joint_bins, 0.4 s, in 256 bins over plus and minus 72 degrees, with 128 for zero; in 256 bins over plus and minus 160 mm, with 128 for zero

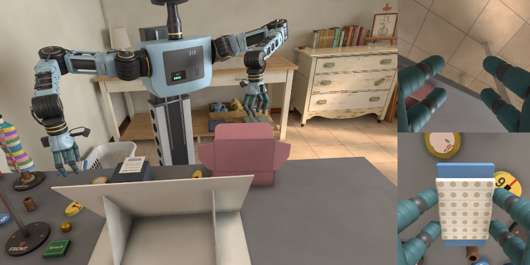R joints 73 126 -89 120 92 -74 6, 227 -537 883, 0 0 -100, 98 -22 0, 47, tips 18 -30 130, 19 33 131, -19 32 131, -19 -30 131. L joints 122 62 -124 137 89 -74 -18, 358 199 921, 11 0 -99, 0 100 0, 35, tips 18 25 131, 19 -26 131, -19 -25 131, -19 26 131. Torso joints 659. Base. Camera 1026 -490 1332, -76 45 -47, 53 84 -6

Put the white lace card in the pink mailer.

128 106 135 138 123 121 133 72 128 128 128 128 128 128 128 128 128 128 128 128 128 128 128 128 128 128 128 80 128 128 128 128 128 128 128 128 128 128 128 128 128 128 128 128
